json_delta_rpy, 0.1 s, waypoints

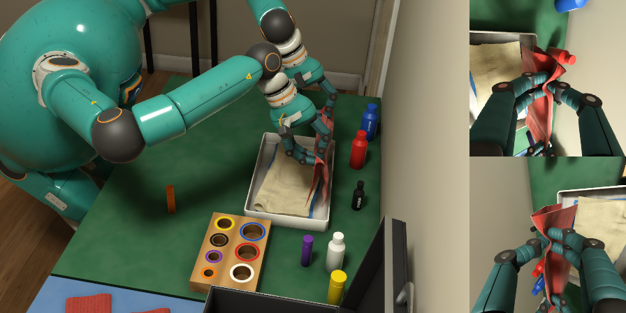R 657 -260 154, 51 0 -86, -86 0 -51, 0, tips 0 -5 144, 12 8 144, -12 9 144. L 659 -95 149, 50 -1 -87, 87 0 50, 0, tips 0 6 144, 12 -6 143, -12 -6 143. Base. Camera 677 -1164 847, -16 77 -62, 98 21 0

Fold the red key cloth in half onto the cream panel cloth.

{"right": {"position": {"x": 17.0, "y": -0.3, "z": -15.8}, "rotation": {"roll": 0.0, "pitch": -0.3, "yaw": 0.0}, "thumb": {"thumb_x": 0.0, "thumb_y": 15.2, "thumb_z": -8.2}, "index": {"index_x": 0.0, "index_y": -11.0, "index_z": -5.3}, "middle": {"middle_x": 0.0, "middle_y": -12.3, "middle_z": -5.6}}, "left": {"position": {"x": 15.5, "y": 0.3, "z": -16.4}, "rotation": {"roll": -0.1, "pitch": -0.2, "yaw": 0.1}, "thumb": {"thumb_x": 0.0, "thumb_y": -8.1, "thumb_z": -3.7}, "index": {"index_x": 0.0, "index_y": 8.1, "index_z": -4.3}, "middle": {"middle_x": 0.0, "middle_y": 8.6, "middle_z": -4.5}}, "base": {"forward": -0.4, "left": -0.2, "turn_left": 0.0}}
